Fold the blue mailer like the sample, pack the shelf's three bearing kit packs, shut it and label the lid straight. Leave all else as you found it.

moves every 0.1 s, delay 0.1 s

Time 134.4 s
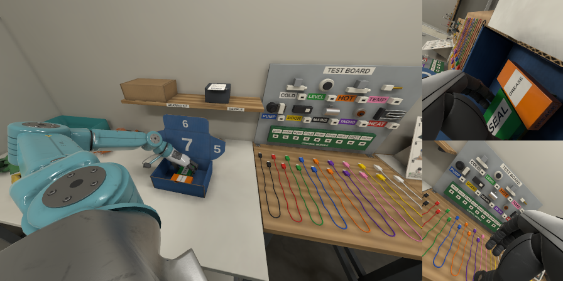C534 R609565266512594532534465588036t515522624i521572625m505572626e606572172 L471627372509594533403502522067t516494625i521413626m504413625e402549317 E554534

hold
hold
L500492499
L500470496
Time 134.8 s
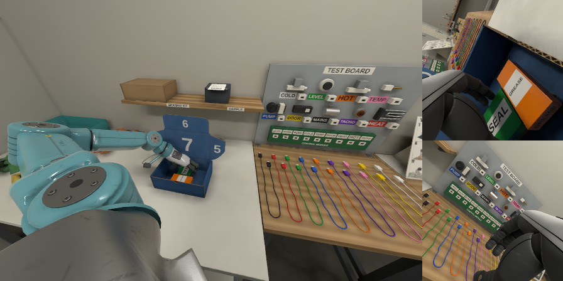C534 R609565266512594532534465588036t515522624i521572625m505572626e606572172 L471627372509594533403502522081t515501625i521405626m504405625e402549316 E554534

L499452491500499499500i500501500m500501500
L500446485501497497500
L503448479501495495500i500499500e485490470
L505451474502493493500t500495500i500502500m500502500e485491465
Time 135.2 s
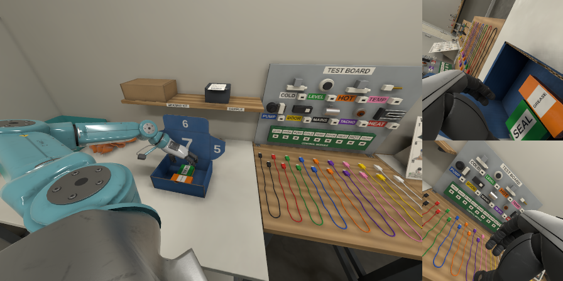C534 R609565266512594532534465588036t515522624i521572625m505572626e606572173 L471610368510593534402503521080t515501624i521406626m504406625e398544309 E554534

L506453470503491492500t500497500m500502500e486490461
L507454468503490491500t500496500
L507461472503492492500t499500500
L504480485
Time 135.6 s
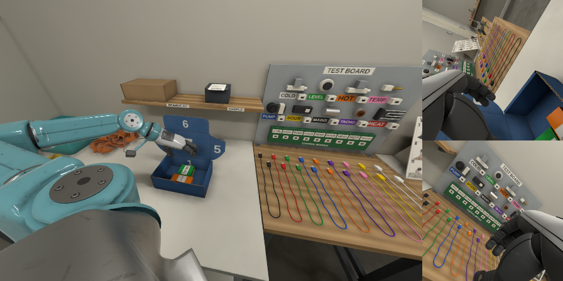C534 R609565266512594532534465588036t515522624i521572625m505572626e606572173 L474589357516590540401513508075t516498625i521408626m504408625e392540293 E554534

L502495496500499498500t500501500
hold
hold
B500501502
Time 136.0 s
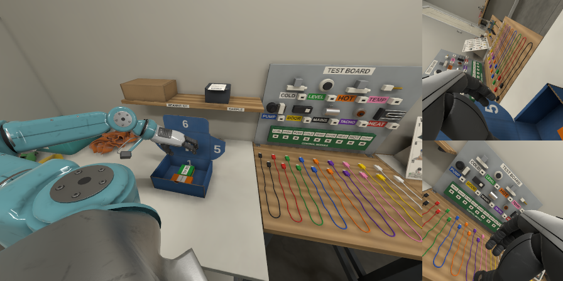C534 R609565266512594532534465588036t515522624i521572625m505572626e606572172 L475584352518589541402517505075t515498625i521408626m504408625e391538288 E554534

B499503509
B497507520
B494511532
B492515543
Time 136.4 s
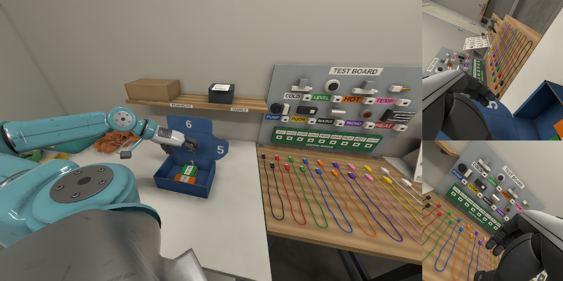C534 R609565266512594532534465588036t515522624i521572625m505572626e606572173 L475584353518589541402517505075t515498625i521408626m504408625e390539288 E554534

B491518553
B490521561
B488523567
B487524572
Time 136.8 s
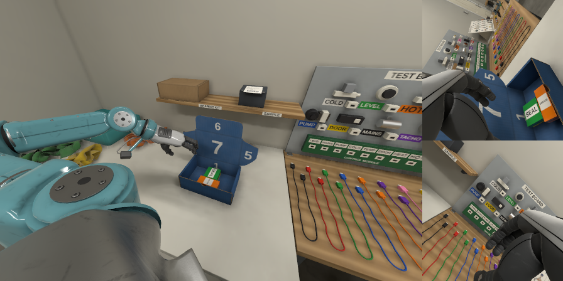C534 R609565266512594532534465588036t515522624i521572625m505572626e606572173 L475584353518589541402517505075t515498625i521408626m504408625e391539288 E554534

B487525575
B487525576
B487525575
B487524572
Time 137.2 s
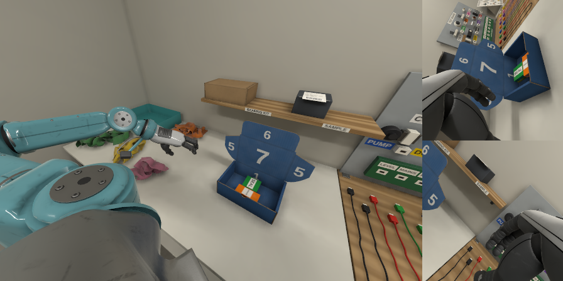C534 R609565266512594532534466588036t515522624i521572625m505572626e606572172 L475584353518589541402518505075t515498625i521408626m504408625e391539288 E554534

B488523567
B489520560
B491517552
B493514542
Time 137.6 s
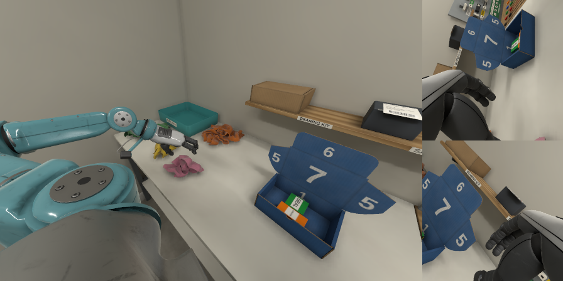C534 R609565266512594532534466588036t515522624i521572625m505572626e607572172 L475584353518589541402518505075t515498625i521408626m504408625e391539288 E554534

B495511532
B497507520
B499503508
hold
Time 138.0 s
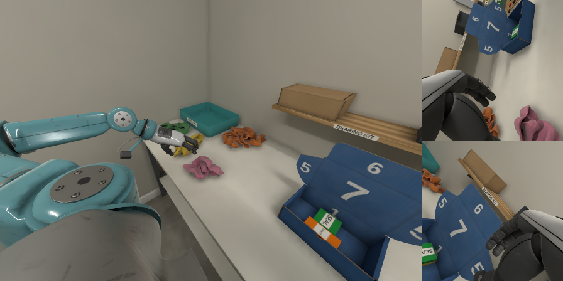C534 R609565266513594532534466588036t515522624i521572625m505572626e607572172 L475584353518589541402518505075t515498625i521408626m504408625e391539288 E554534

hold
hold
hold
hold
